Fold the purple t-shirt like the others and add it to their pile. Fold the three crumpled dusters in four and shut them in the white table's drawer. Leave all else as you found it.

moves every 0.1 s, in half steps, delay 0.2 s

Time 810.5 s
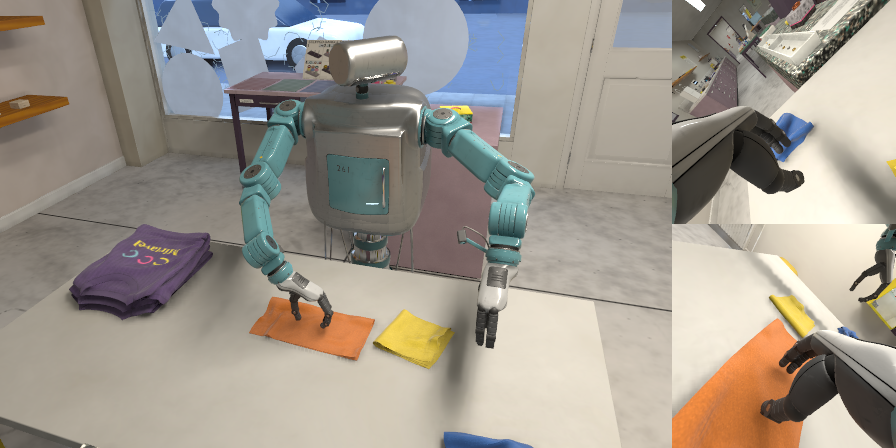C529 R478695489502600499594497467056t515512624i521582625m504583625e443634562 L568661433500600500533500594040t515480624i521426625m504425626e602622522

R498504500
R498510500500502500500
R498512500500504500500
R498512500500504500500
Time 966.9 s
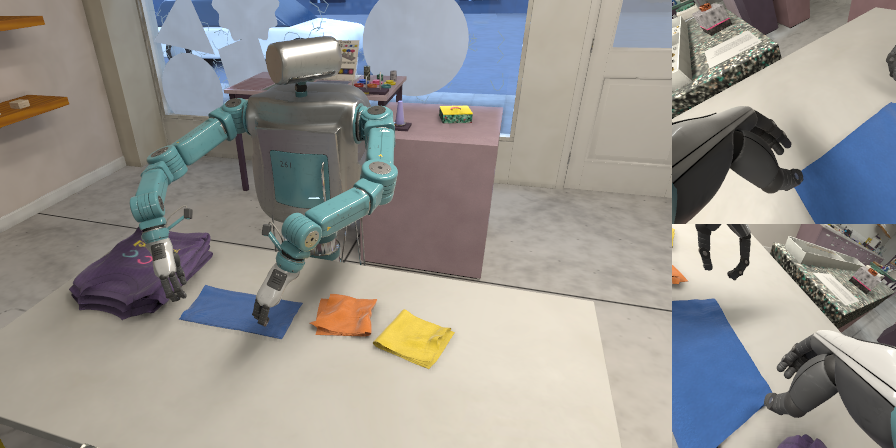C529 R395679503516597519519516403036t515522624i521572625m504572625e369628588 L453678477480590540541471587034t515478624i521429625m504429625e523623532

R510502514492468504500
R508502514494468504500
R508502514494470504500e494498504
R508504514494470504500
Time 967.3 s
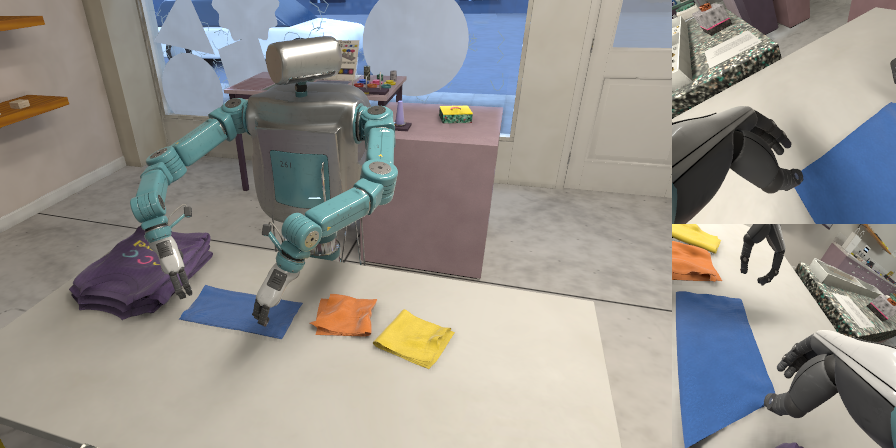C529 R397679506509598516541511409037t515521624i521573625m504573626e368629590 L453678477480590540540471587034t515478624i521429625m504429625e523623532

R508504512492470504500
R508506510494470502500
R506508510494470500500
R506512510494472498500
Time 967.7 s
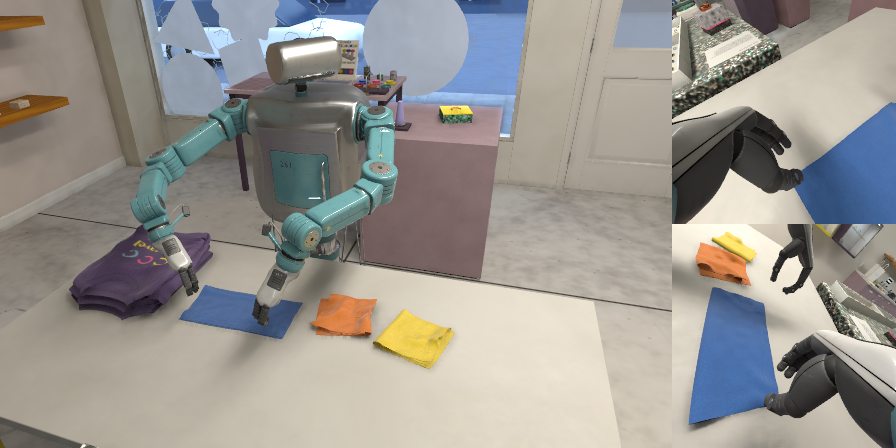C529 R398680509503599512560508420037t515521624i521573625m504573626e368630591 L453678477480590540541471587034t515478624i521429625m504429625e523623532

R504512510494472498500
R504512510494472498500
R506512510494472498500
R506512508494472498500
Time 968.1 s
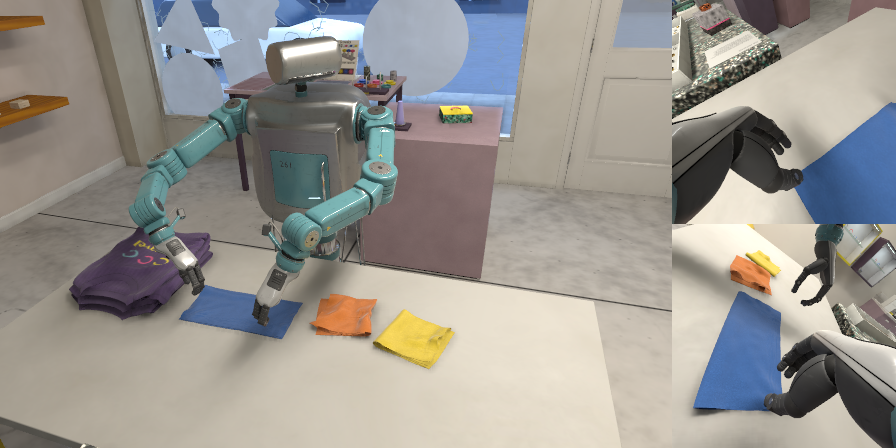C529 R399682511501600508576504435037t515521624i521573625m504573626e369632591 L453678477480590540540471587034t515478624i521429625m504429625e523623532

R504512508494472500500
R504512510494472500500
R504510510494472498500
R504510508494472498500
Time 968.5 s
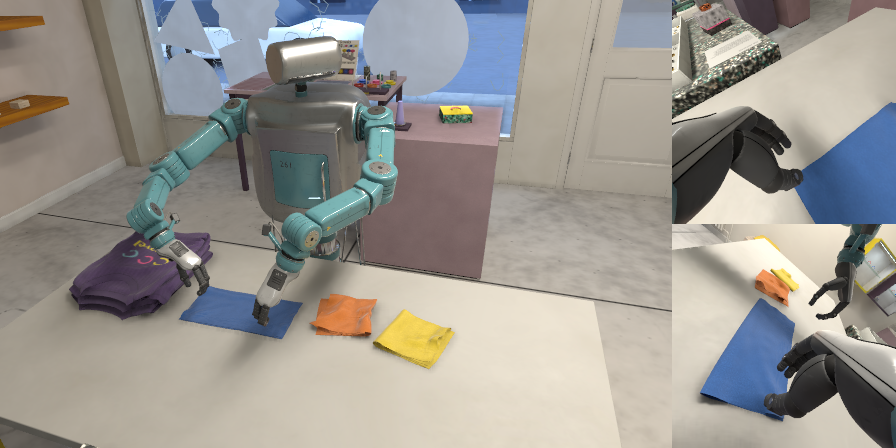C529 R400685512501600503588501452037t515521624i521573625m504573626e370634590 L453678477480590540540471587034t515478624i521429625m504429625e523623532

R504512508496474498500
R504508506498482500500
hold
hold
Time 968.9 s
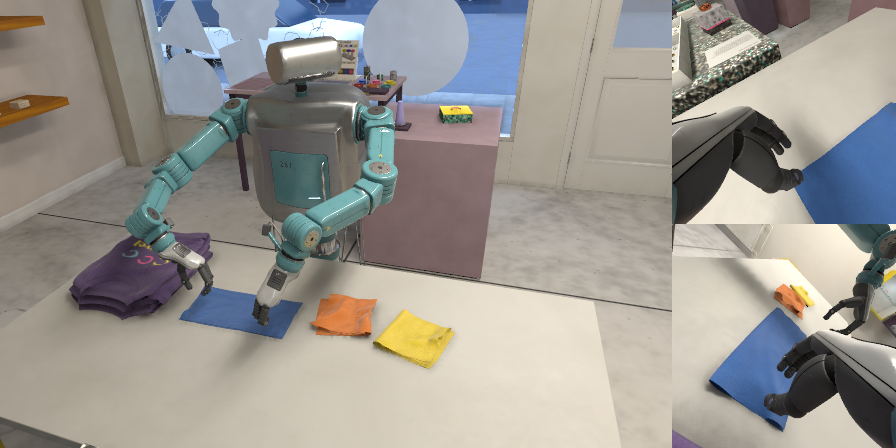C529 R401687514502600500595498470037t515521624i521573625m504573626e373634588 L453678477480590540540471587034t515478624i521429625m504429625e523623532

hold
R496500500
R492500502500502500500 B500502502
R486500506 B500503505
R482500509500504500500 B500504507
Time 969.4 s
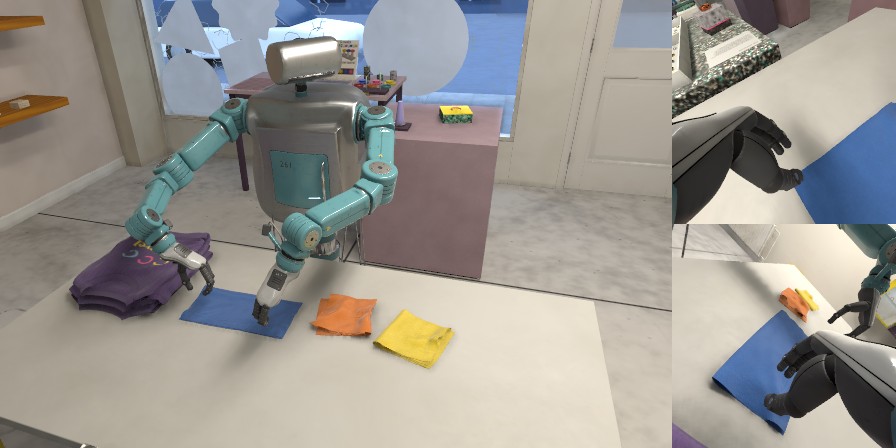C529 R401687514502600500596498471037t515521624i521573625m504573626e373634588 L454678477480590540540471587034t515478624i521429625m504429625e523623532

R476500513500504500500 B499504508
R467500515500504500500 B499505510
R463500517500504500500e471494521 B499507513
R457500519500506500500e469494525 B499508515
